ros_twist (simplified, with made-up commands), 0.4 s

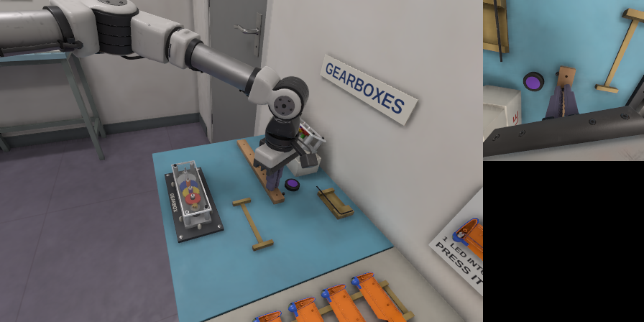R 669 -397 27, 0 0 -100, -95 30 0, 6. Base. Camera 241 -512 444, 70 33 -63, 47 -88 5

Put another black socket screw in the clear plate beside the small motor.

twist: {linear: {x: -0.001, y: 0.000, z: 0.010}, angular: {x: 0.00, y: 0.00, z: 0.00}}
gripper: {position: 0.000}
cmd_vel: {linear: {x: 0.000, y: 0.000}, angular: {z: 0.000}}
